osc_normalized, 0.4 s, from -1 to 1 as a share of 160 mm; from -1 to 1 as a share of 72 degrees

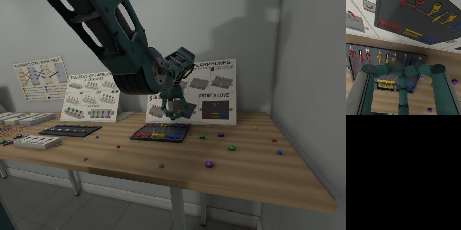R 330 429 45, 1 0 -100, 61 -79 1, 6, tips 0 -11 136, 11 6 136, -10 6 136. Base. Camera 195 -172 255, 20 93 -30, 97 -24 -10

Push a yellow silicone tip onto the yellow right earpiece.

[-0.102, 0.085, -0.001, 0.001, 0.002, 0.025, 1.00, 0.000, 0.000, 0.000, 0.000, 0.000, 0.000, 0.000, 0.000, 0.000, 0.000, 0.000, 0.000]
